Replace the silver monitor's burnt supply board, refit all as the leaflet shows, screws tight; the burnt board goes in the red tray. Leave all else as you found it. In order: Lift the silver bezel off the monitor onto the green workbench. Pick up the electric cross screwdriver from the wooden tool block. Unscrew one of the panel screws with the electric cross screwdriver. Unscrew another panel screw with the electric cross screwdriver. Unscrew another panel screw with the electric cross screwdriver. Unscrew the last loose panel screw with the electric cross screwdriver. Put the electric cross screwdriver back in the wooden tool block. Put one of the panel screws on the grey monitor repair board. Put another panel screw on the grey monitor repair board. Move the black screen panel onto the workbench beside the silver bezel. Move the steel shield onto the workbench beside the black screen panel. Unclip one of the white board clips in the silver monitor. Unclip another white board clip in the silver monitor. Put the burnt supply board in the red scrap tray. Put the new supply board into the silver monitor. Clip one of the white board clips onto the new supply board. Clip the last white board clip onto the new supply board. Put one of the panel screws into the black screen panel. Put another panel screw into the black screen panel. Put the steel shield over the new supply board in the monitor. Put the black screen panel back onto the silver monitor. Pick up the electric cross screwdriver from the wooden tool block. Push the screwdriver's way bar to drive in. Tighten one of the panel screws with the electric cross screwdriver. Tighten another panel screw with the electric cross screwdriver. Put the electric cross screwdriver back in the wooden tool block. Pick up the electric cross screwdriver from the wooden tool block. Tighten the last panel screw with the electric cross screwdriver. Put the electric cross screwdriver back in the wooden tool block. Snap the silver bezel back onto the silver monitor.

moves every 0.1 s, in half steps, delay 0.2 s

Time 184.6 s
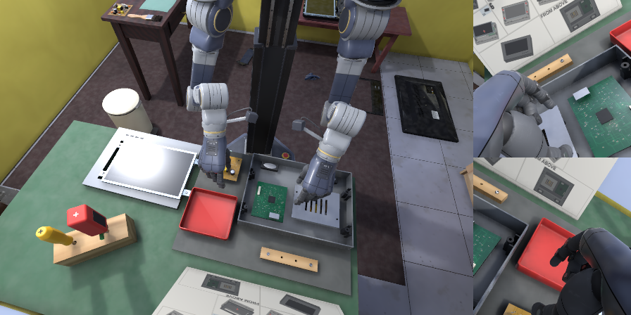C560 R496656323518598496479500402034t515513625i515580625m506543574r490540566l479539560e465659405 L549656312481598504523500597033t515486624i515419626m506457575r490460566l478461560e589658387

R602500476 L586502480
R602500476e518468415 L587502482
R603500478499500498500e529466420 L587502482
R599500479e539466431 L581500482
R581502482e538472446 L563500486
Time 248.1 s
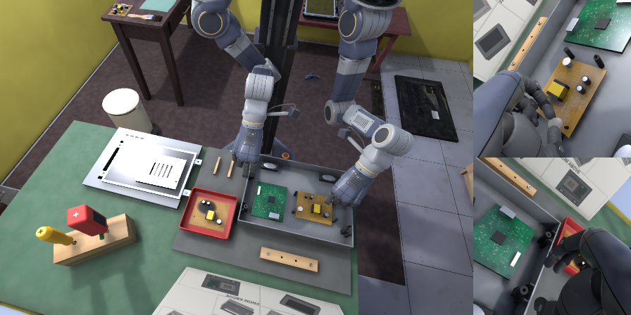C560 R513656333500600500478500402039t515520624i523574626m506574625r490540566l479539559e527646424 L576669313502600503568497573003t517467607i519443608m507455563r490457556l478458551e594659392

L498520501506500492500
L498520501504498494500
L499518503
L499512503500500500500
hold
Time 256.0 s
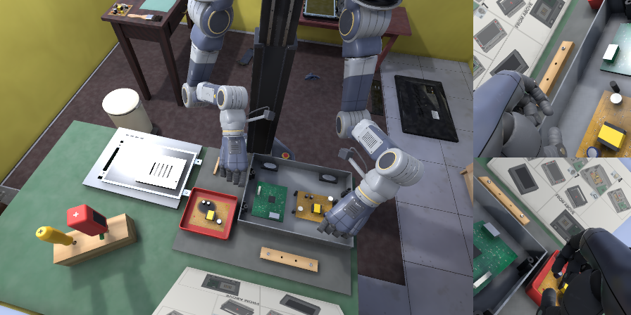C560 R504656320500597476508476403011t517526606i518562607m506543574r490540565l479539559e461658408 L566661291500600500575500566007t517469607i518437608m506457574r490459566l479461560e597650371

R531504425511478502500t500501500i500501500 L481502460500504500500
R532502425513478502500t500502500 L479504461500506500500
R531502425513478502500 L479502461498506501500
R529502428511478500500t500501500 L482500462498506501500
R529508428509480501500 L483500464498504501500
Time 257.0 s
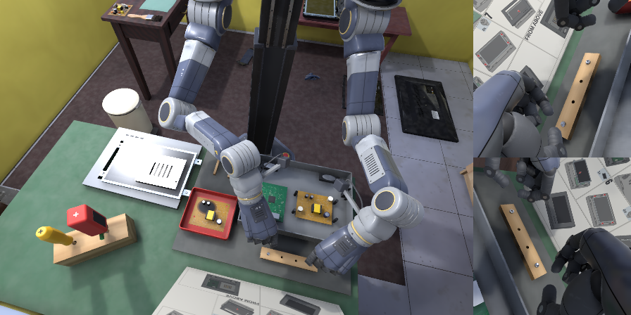C560 R520659282502600497543497410007t518531606i518563608m506543574r490540566l478539560e457633362 L556662270500600500581500559007t517469607i518437608m506457574r490459566l479461560e593637354

R506512481500496500500 L494500496
R501506496 L498500501
hold
hold
hold
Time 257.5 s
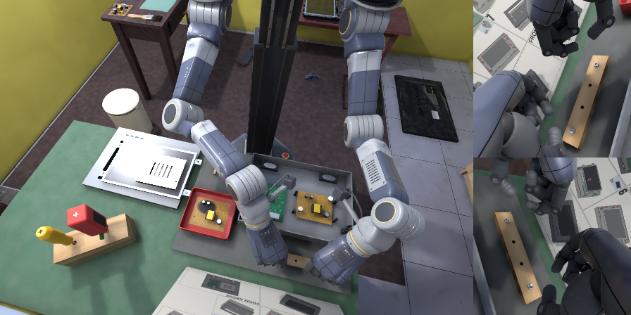C560 R524662273501600500549500413007t518531606i518563608m506543574r490540566l478539560e463627356 L554662266500600501582500558007t517469607i518437608m506457574r490459566l479461560e592633351

hold
L501502502
R499500503 L503502501
hold
hold
hold
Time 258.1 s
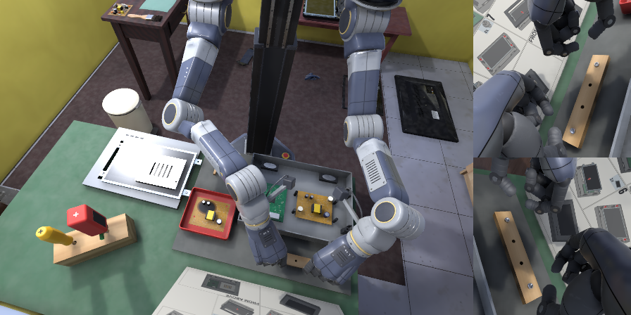C560 R524662273501600500549499413007t518531606i518563608m506543574r490540566l478539560e463627356 L554662266500600500582500558007t517469607i518437608m506457574r490459566l479461560e592633351

R500526500501500502500 L498524501
R501550497 L497548499
R503560497 L499560498499500498500
R503556497 L499556498
R502544499 L499542503
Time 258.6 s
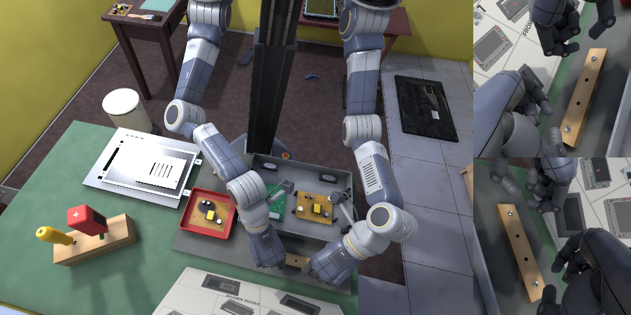C560 R524669272500600500549500413007t518531606i518563608m506543574r490540566l478539560e464629356 L554669265500600501582500558007t517469607i518437608m506457574r490459566l479461560e591634351

R501526502 L499526503
R501512502 L501512502
hold
hold
R499500503
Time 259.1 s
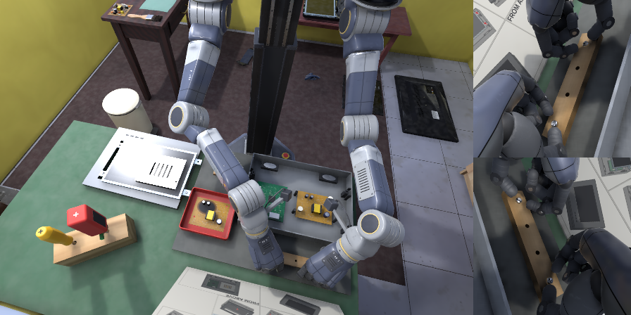C560 R525677272500600500549500413007t518531606i518563608m506543574r490540566l478539560e466632358 L554677265500600500582500558007t517469607i518437608m506457574r490459566l479461560e590636353

Rt500504500i500496500 Lt500496500i500505500
R499504503i500495500 L499502504t500495500
Rt500504500i500495500 L499504504i500506500
Ri501495500 L501504502i501506500
Ri501495500 Lt500499500i501506500
Ri501495500 Lt500502499i500501499
Rt500498500i500499500 Lt500500498i500502498m500500499r500500499l500500499
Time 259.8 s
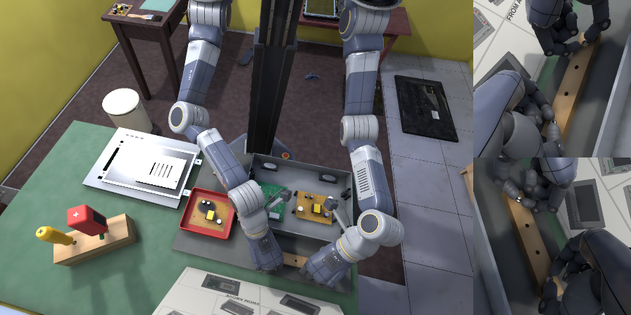C560 R525677271500600500549500413000t518535606i518558608m506543574r490540566l478539560e466632358 L554677265500600500581500558000t518464607i518444609m506457574r490459566l479461560e591636353

Rt500500499i500498499m500500499r500500499l500500499 Lt500498498i500503497m500500497r500500497l501500497
Rt500503498i500497498m500500497r500500497l501500497 Li501503498
Lt501497499i501504498m500500497r500500497l501500497
Rt500504499i500496498m500500497r500500497l501500497 Lm500500497r500500497
Ri501496498m500500497r500500497 Lm500500497l500500498
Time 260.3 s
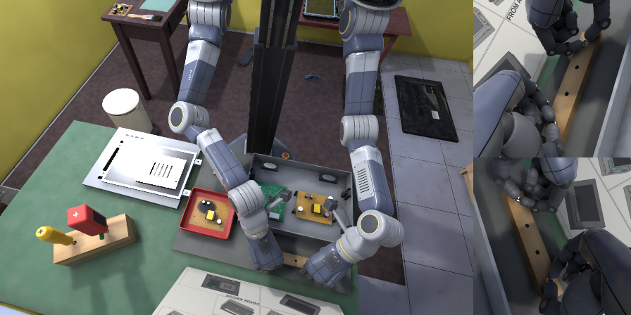C560 R525677271500600500549500413000t518535606i519555608m506543573r490540565l479539559e466632358 L554677265500600500581500558000t517465605i519445607m506457571r490460564l479461557e590636353

Rm500500497r500500497l500500498 Lt500497499m500500497r500500497l500500498
Rm500500497r500500497l500500498 Lt500499499i500503499m500500497r500499498l500499498
R501504502m500500497l500501498 Lt500499500m500499499l500499499
Ll500499500
R501500502m500501498r500501498l500501498 L501498502m500500501r500499501l500500501
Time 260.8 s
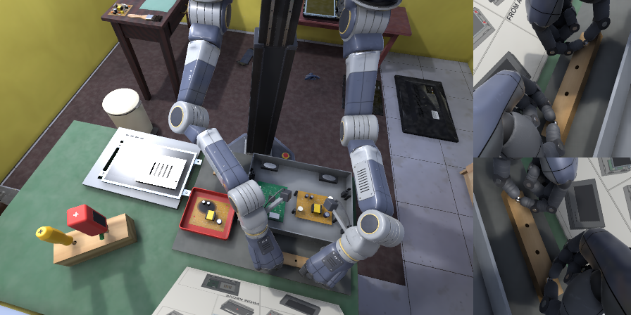C560 R524677272500600500549500413000t517536606i519555608m506543568r490540560l479540555e466632358 L554677265500600500581500558000t518464606i519445608m506456567r490460560l479460554e590636353

R501498502 L501496502
R501494502t500502499r500501499 L501492502
R501488502i500498499r500501500l500500501 L501488502t500497499m500500501
R499486503t501502499m500500502r500501501 L499486503i500502500
R499486504r500501502l501500502 L499486503
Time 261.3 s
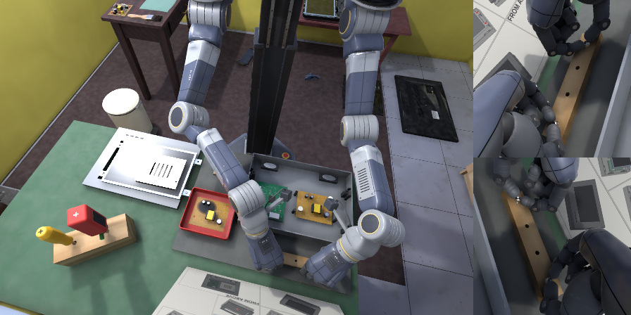C560 R525677271500600500549500413000t517535606i519554608m506544565r490541558l478541552e466631358 L554677265500600500581500558000t517465606i519446607m506456567r490458560l478460554e591636353

R501484502 L499484503
R501484502 L501484502
hold
R499498503
L499500503
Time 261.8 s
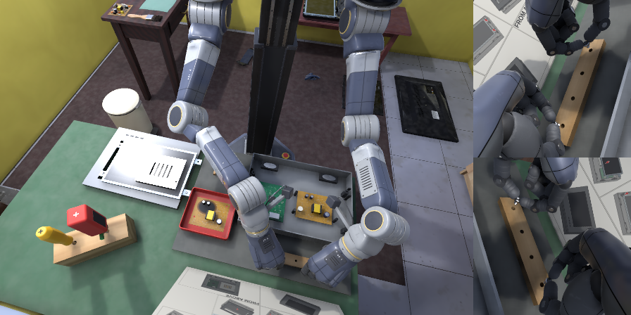C560 R525672272500600500549500413000t518535606i519554608m506544567r490542560l479541554e465630357 L554672265500600500581500558000t517464606i519446609m506456568r490458560l478460554e591635352

hold
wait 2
R477482508500504500500e479494501 L485484505
R451464518500508500500e459496510 L468468511500496500500e496494495
R425460529500512500500 L449462518500492500500
R414466539499516498500 L435466526501492502500
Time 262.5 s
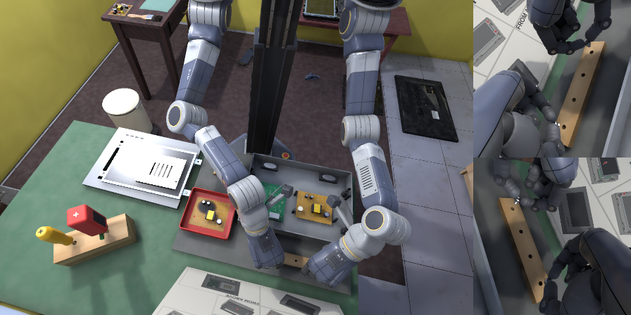C560 R523670272500600500548500412000t518535606i519554608m506544567r490542560l479541554e463630357 L553671265500600500581500558000t517464606i519446609m506456568r490458560l478460554e590635352

R408480546500516500500i500498499m500500501 L425478529500490500500
R408494550502516499500t500503498i500497499 L424490531500488500500
R406500553502516499500t500504498m500500499r499500499l500500499e455526559 L422498532500488500500
R406502553501518502500e460524561 L422500532500490500500
R406502553501518502500i501496498m500500498r500500498l500500498 L423500534500490500500
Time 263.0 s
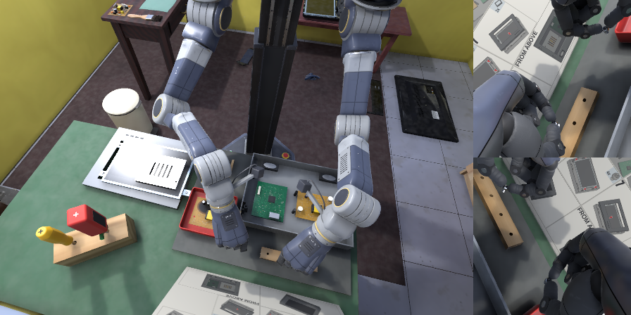C560 R500663282501600499535499406000t518536606i519554608m506544567r490542560l479541554e450636370 L535663271500600500576500565000t517464606i519446609m506456568r490458560l478460554e585637354

R408502552503516501500 L423500534500488500500
R406502553503516501500m500500499 L423500534498488501500
R406502553502518499500 L425500533498488501500
R408502552500518500500e487514558 L427500539500488500500
R410502551501516502500 L430500547500488500500
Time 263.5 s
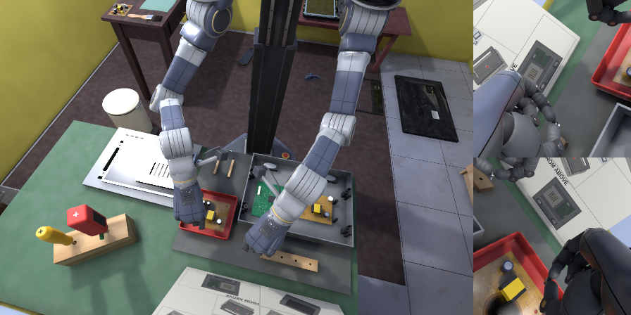C560 R474663296500600499519499402000t517536606i519554608m506544565r490542558l479541552e442644388 L513663280500600500568500573000t517464606i519446609m506456568r490458560l478460554e576639356

R411502553503516501500 L436500553501488502500
R411500553502516499500 L443502559501486502500
R413500559500516500500 L452504566500486500500
R414500563501516502500 L455504571500486500500
R417502566501516502500e505506545 L461502576500486500500
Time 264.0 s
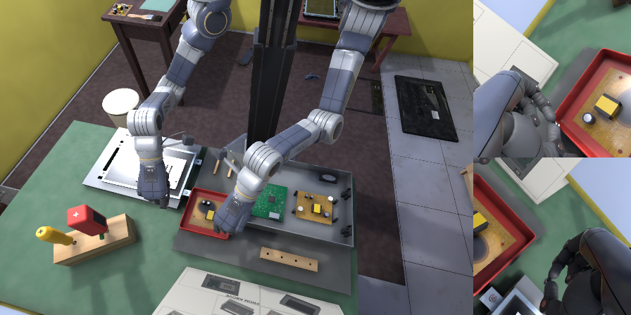C560 R448663310501600500503500400000t517536606i519554608m506544565r490542558l479541552e441649404 L494663293500600500559500581000t517464606i519446609m506456568r490458560l478460554e567640360

R422504568501516502500e507506544 L466502576500486500500
R426504571500514500500 L466502578500486500500
R427504575502514499500 L466504578500486500500t501497498i501504498
R428504577503514501500 L466504578500486500500
R430504578501514502500 L468504577500486500500
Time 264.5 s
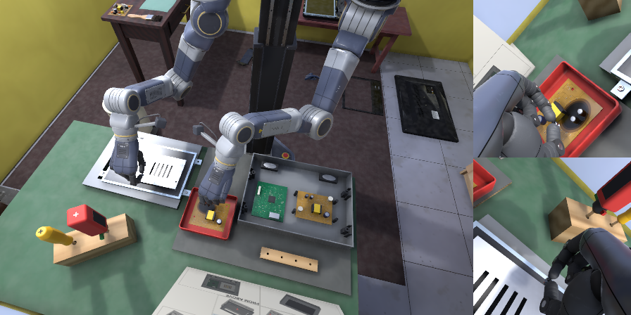C560 R425663328500600499488499401000t517536606i519554608m506544565r490542558l479541552e445652418 L483663313499600500547500588000t517464606i519446609m506456568r490458560l478460554e562644367

R430504578500514500500e525512506 L468502577500486500500
R430506578500514500500e528514488 L468504577500486500500
R433516575502512499500e521510488 L468518571501488497500
R436526570503510501500e514506491 L473532561501492497500
R453536553501506502500e516506490 L482536545500496500500
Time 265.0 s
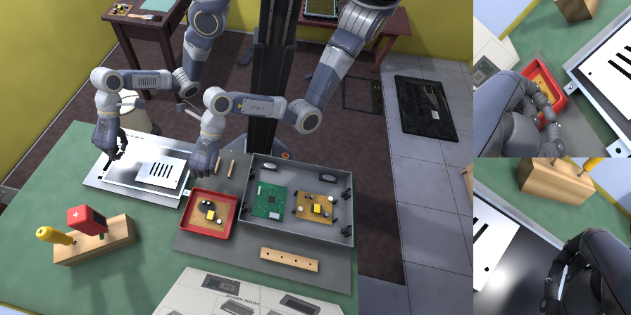C560 R404664349500600499475499403000t517536606i519554608m506544565r490542558l479541552e452656422 L473664334499600500534501594000t518465606i519446609m506456568r490458560l478460554e554644373

R474542533e519508489 L492536526
R490528514e512504492 L498522511
hold
hold
hold
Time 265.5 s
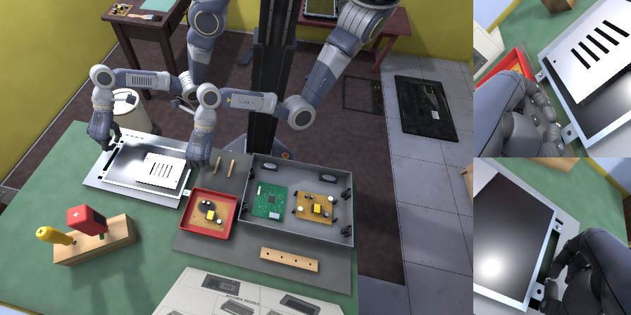C560 R393673361500600499470500405000t517536606i519554608m506544565r490542558l479541552e457658419 L468672344500600500531500595000t518465606i519446609m506456568r490458560l478460554e552645378

hold
hold
R504498501 L504500501
hold
hold
hold
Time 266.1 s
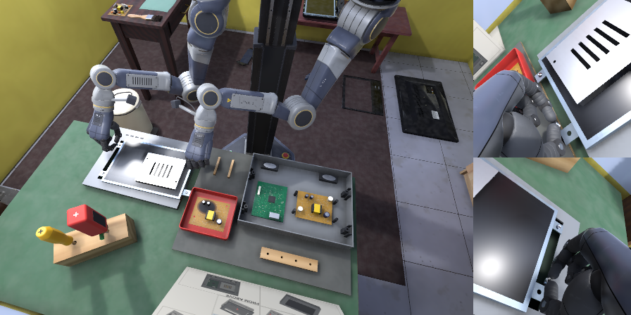C560 R393672361500600500470500405000t517536606i519554608m506544565r490542558l479541552e457657419 L468672344500600500531500595000t518465606i519446609m506456568r490458560l478460554e552645378

R503504508 L501504508
R505506513 L499508515
R507508514 L498510518500498500500
R507508513 L499510515
R503508508 L501510508
R499508503 L503510503
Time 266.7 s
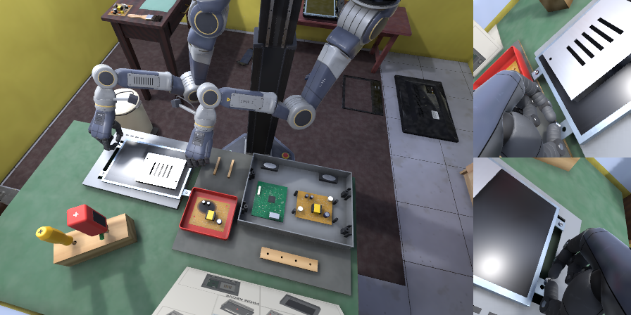C560 R394674363500600500470500405000t517536606i519554608m506544565r490542558l479541552e459658420 L468673346500600500530500595000t518465606i519446609m506456568r490458560l478460554e552646379

L503506501
hold
R503500501500502500500
hold
R503500501500500500500
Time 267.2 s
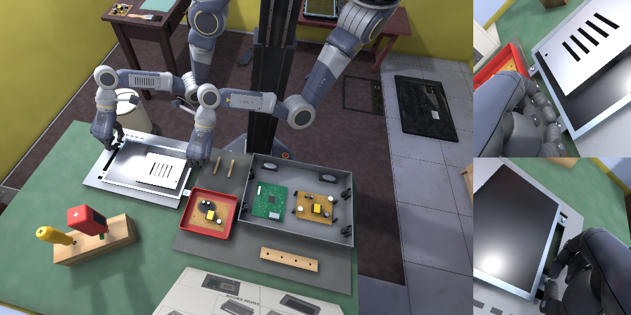C560 R393675363500600500470500405000t517536606i519554608m506544565r490542558l479541552e460658420 L468675347500600500530500595000t518465606i519446609m506456568r490458560l478460554e552646379

hold
R501502502 L502502499
R500504500 L504504499
R498504501500498500500 L504506499
L504506499
R501502502
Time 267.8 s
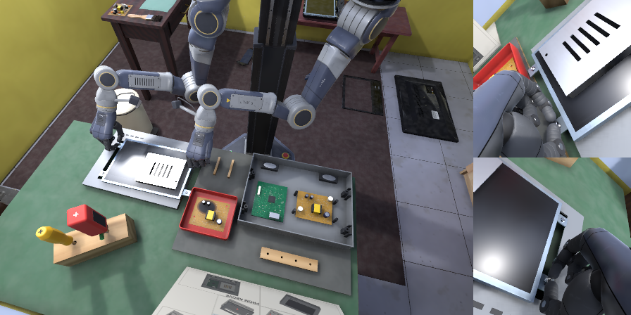C560 R393675363500600500469500405000t517536606i519554608m506544565r490542558l479541552e460658420 L468675347500600500530500595000t518465606i519446609m506456568r490458560l478460554e552646379

hold
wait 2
L503500501501502502500
hold
R503502501 L501502504
R503502501501502502500 L501504504
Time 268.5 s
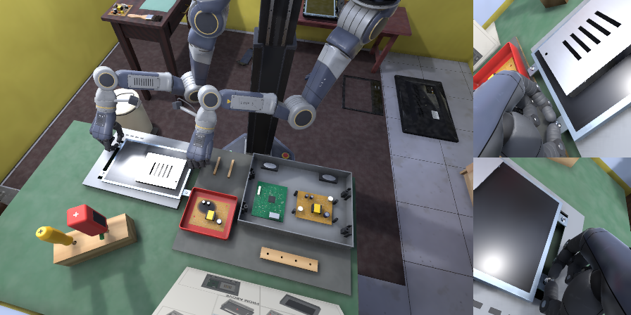C560 R393676363500600500470500405000t517536606i519554608m506544565r490542558l479541552e459658420 L468676346500600500531500595000t518465606i519446609m506456568r490458560l478460554e553647379

R503504501t502504499m500500499 L501506504
R503506501498500501500 L503506501
L503504501
Rt500503499m500500501
Rt500502499i500497498m500500502r500500501l500500501
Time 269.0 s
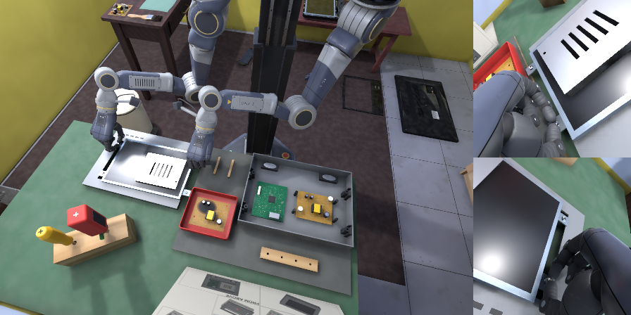C560 R393677363500600500469500405000t518536607i519554608m506544564r490542558l479541552e460658420 L468677347499600501531500595000t518465606i519446609m506456568r490458560l478460554e553647379

Rm500500503r500500502l500500502
Ri500498499m500500501r500500501l500500501 Lt500498499i500502499
Rt500501500i500499500m500500499r500500499l500500499 Lt500499500i500501500
Rt500499500i500501500 Lt500501500i500499500
Rt500498500i500502500 Lt500503500i500498500
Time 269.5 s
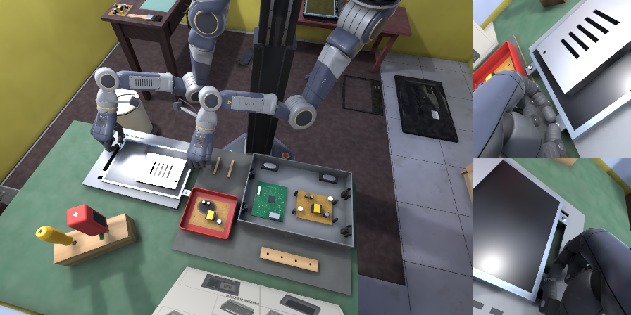C560 R393677363500600500470500405000t518535607i519554608m506544567r490542559l478541554e461658420 L468677347499600501531500595000t518465606i519446609m506456568r490458560l478460554e553647379

Rt500496500i500504500 Lt500504500i500496500
Rt500495500i499508500m500500502r500499503l501499502 Lt500505501i499492499m500500502r500500502l500500502
Rt500497500m500500506r500498503l501499504 Lt500502500m500500504l500501504
Rm500500506r500499506l500499503 Lm500500505
Rm500500506 Lr500500502
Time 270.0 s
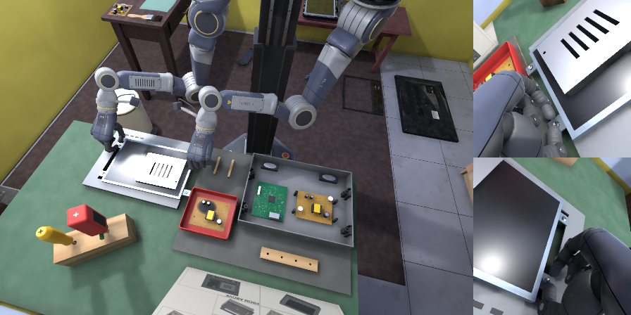C560 R393677363500600500470500405004t518532607i519559608m506544566r490541559l478540553e461658420 L468677347499600501531500595005t518469606i519441608m506456568r490458561l478460555e553647379

Rr500501503l500500502 Lm500500502l501500502
Rr500500502 Lr500500502
Lm500500501
Rl500500502 Lr500501501
Rt499500500
Lr500501501
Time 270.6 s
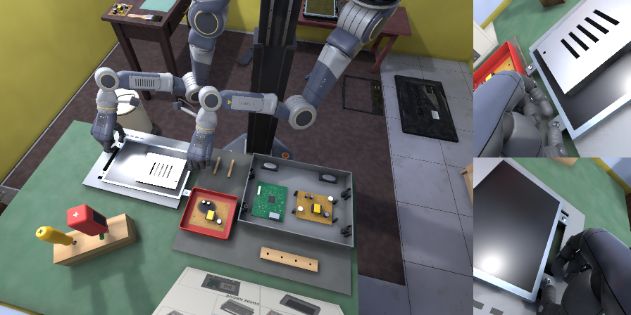C560 R393677363500600500470500405008t518531607i518563608m507544574r490540566l478539559e461658420 L468677347499600501531500595007t518469606i518437608m506456574r490459565l479461560e553647379

R503498501 L501498502
R503482501 L501486502
R504462499 L503470501
R515446488499498496500m500500501 L500450494499500503500
R529438475499496492500 L495440487500498506500
R537450466499496490500 L492446477503496508500e483476476
